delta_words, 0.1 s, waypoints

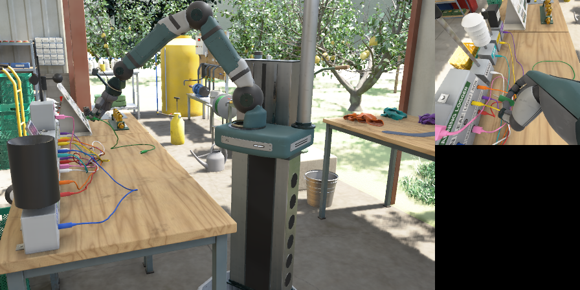R -494 295 1485, -49 69 -53, -19 51 84, 0, tips 18 36 106, 18 57 108, 7 45 63. Base. Camera 482, 0 25 97, 100 -1 0

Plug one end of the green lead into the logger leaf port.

R left 6 up 2 near 34 tipnear 3 tipright 3 open 1t504527478i507474477m500500500 B500500499
